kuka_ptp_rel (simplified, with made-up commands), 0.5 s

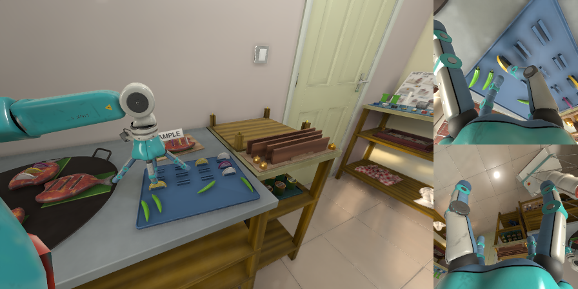R joints 88 102 -56 123 122 -104 -42, 301 -379 423, 0 0 -100, 0 100 0, 126, tips 0 -73 123, 72 0 123, 0 72 123, -72 0 123. L joints -1 56 -10 117 -125 96 85, 310 425 47, 0 0 -100, 54 84 0, 13, tips 0 13 123, 96 0 109, 0 -14 123, -93 0 111. Torso joints 530. Base. Head 40 27. Camera 146 59 334, 68 57 -45, 64 -77 0

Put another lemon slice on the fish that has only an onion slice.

L: PTP_REL {A1 -0.40, A2 -1.04, A3 -1.55, A4 -2.08, A5 -1.84, A6 -2.22, A7 -1.08}
L: GRIP(0.0)
L: SET_thumb({thumb_x 0.0, thumb_y -7.3, thumb_z 0.2})
L: SET_middle({middle_x 0.0, middle_y 7.6, middle_z 0.5})
